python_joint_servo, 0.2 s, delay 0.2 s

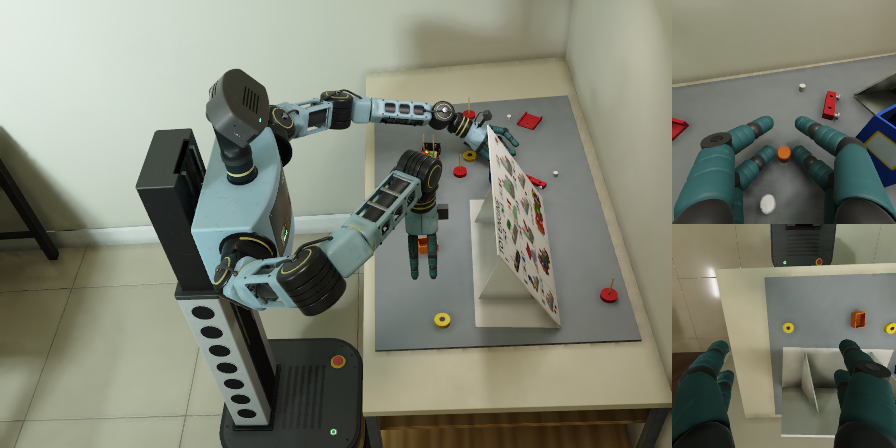R joints 136 35 -114 100 -54 90 147, 433 -130 1075, 0 0 -100, 0 100 0, 112, tips 19 -66 131, 19 66 131, -19 66 131, -19 -66 131. L joints 43 55 -50 56 -52 25 -158, 682 443 818, 86 -28 -44, -31 -95 0, 21, tips 19 19 131, 19 -19 131, -19 -18 131, -19 18 131. Torso joints 630. Base. Camera 450 -1116 2213, -13 68 -72, 99 6 -13
right.servo_j([2.371, 0.614, -1.986, 1.746, -0.936, 1.564, 2.563])
right.gripper.move(0.112)
right.move_thumb(0.019, -0.066, 0.131)
right.move_index(0.019, 0.066, 0.131)
right.move_middle(-0.019, 0.066, 0.131)
right.move_ring(-0.019, -0.066, 0.131)
left.servo_j([0.750, 0.954, -0.866, 0.970, -0.900, 0.433, -2.750])
left.gripper.move(0.021)
left.move_thumb(0.019, 0.019, 0.131)
left.move_index(0.019, -0.019, 0.131)
left.move_middle(-0.019, -0.018, 0.131)
left.move_ring(-0.019, 0.018, 0.131)
torso.move(0.630)
base.move(0.000, 0.000, 0.000)

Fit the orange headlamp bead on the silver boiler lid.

left.servo_j([0.745, 0.946, -0.858, 0.961, -0.896, 0.434, -2.765])
left.gripper.move(0.008)
left.move_thumb(0.019, 0.012, 0.131)
left.move_index(0.019, -0.011, 0.131)
left.move_middle(-0.019, -0.014, 0.131)
left.move_ring(-0.019, 0.014, 0.131)
